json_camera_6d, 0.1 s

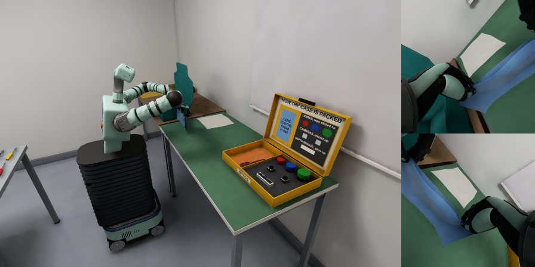R -112 -132 1601, 5 88 46, 90 -24 37, 0, tips 13 37 102, 18 48 105, 4 47 104. L -171 -203 1741, 5 88 47, -90 24 -36, 1, tips 13 -34 103, 18 -47 105, 4 -48 104. Base. Camera 1556, -4 -89 -46
{"right": {"position": [-0.112, -0.132, 1.601], "rotation": [-0.436, -0.399, 0.807, 0.899, -0.240, 0.367], "gripper": 0.000, "thumb": [0.013, 0.037, 0.102], "index": [0.018, 0.048, 0.105], "middle": [0.004, 0.047, 0.104]}, "left": {"position": [-0.171, -0.203, 1.741], "rotation": [0.426, 0.404, -0.809, -0.903, 0.236, -0.358], "gripper": 0.001, "thumb": [0.013, -0.034, 0.103], "index": [0.018, -0.047, 0.105], "middle": [0.004, -0.048, 0.104]}, "base": [0.000, 0.000, 0.000]}

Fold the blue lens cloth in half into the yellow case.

{"right": {"position": [-0.112, -0.132, 1.601], "rotation": [-0.436, -0.399, 0.807, 0.899, -0.240, 0.367], "gripper": 0.000, "thumb": [0.014, 0.047, 0.098], "index": [0.017, 0.038, 0.101], "middle": [0.004, 0.044, 0.103]}, "left": {"position": [-0.171, -0.203, 1.741], "rotation": [0.426, 0.404, -0.809, -0.903, 0.236, -0.358], "gripper": 0.000, "thumb": [0.013, -0.039, 0.101], "index": [0.017, -0.042, 0.103], "middle": [0.004, -0.047, 0.104]}, "base": [0.000, 0.000, 0.000]}
